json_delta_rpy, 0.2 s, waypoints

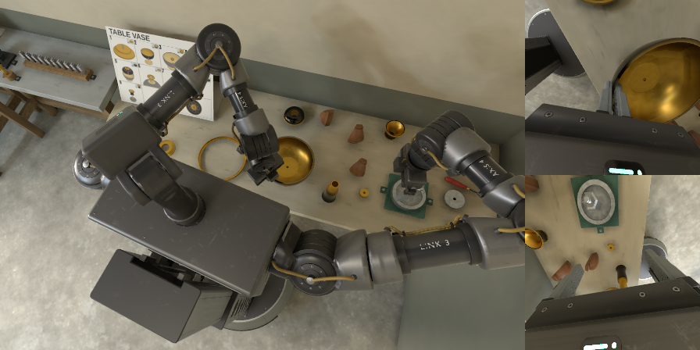R 417 -416 232, 0 0 -100, -95 -30 0, 110. L 308 -44 126, 10 -6 -99, 89 -44 12, 5. Base. Camera -14 -215 1098, 30 19 -93, 41 -91 -5

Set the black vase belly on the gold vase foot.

{"right": {"position": {"x": 0.1, "y": 0.5, "z": -0.3}}, "left": {"position": {"x": -0.8, "y": 0.0, "z": -10.9}, "rotation": {"roll": -0.3, "pitch": -0.8, "yaw": -0.1}, "grip": 0.00}}
